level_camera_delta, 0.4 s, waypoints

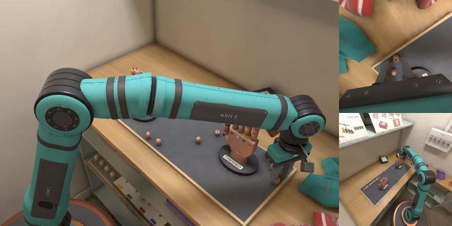R 320 697 529, 0 100 0, -93 0 -36, 31. Camera 1604, 0 66 75, 100 0 0

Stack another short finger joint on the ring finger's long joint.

R499526501
